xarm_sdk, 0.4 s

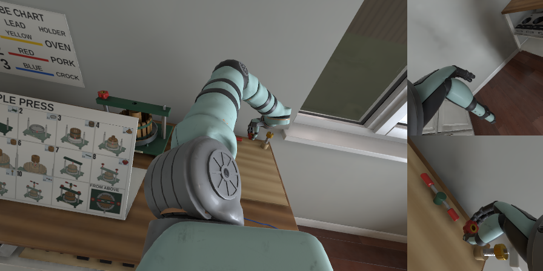R -161 -745 880, -1 -1 -100, 18 -98 1, 28, tips 12 18 104, 18 59 105, 3 59 105. L 395 396 1072, 0 0 -100, -100 0 0, 81, tips 13 10 103, 18 -89 104, 3 -89 105. Base. Head -85 38. Camera 85 -86 1344, -3 -79 -62, -98 -9 16
right.set_servo_cartesian([-160.9, -744.8, 880.1, 179.6, 0.7, 10.1])
right.set_gripper_position(300)
right.move_thumb(12.5, 17.9, 104.5)
right.move_index(18.3, 58.5, 105.1)
right.move_middle(3.2, 59.4, 105.2)
left.set_servo_cartesian([394.9, 396.3, 1072.4, 179.8, 0.0, -90.0])
left.set_gripper_position(850)
left.move_thumb(12.7, 10.3, 103.3)
left.move_index(17.8, -89.0, 104.3)
left.move_middle(3.5, -89.5, 105.3)
base.move(0.0, 0.0, 0.0)
head.move(-85.0, 38.0)

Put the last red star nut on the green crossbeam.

right.set_servo_cartesian([-100.8, -731.1, 907.9, 179.8, 0.1, 26.9])
right.set_gripper_position(142)
right.move_thumb(13.8, 34.1, 100.8)
right.move_index(17.7, 48.3, 103.2)
right.move_middle(3.5, 52.9, 103.3)
left.set_servo_cartesian([394.7, 396.0, 1072.6, 179.8, -0.1, -90.0])
head.move(-84.9, 38.0)
